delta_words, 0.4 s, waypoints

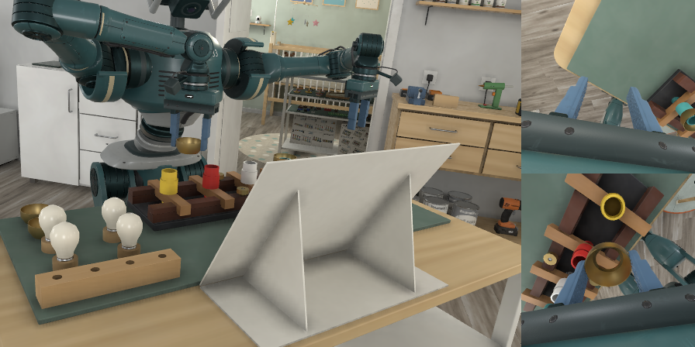R -131 282 1077, -1 100 0, -99 -1 16, 56. L 289 254 1345, 0 100 -1, -57 0 -82, 56. Base. Camera 444, 3 30 95, 100 -10 0

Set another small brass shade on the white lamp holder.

R right 108 up 1 away 48 tipaway 0 close 10 L right 0 tipaway 0 B500500500
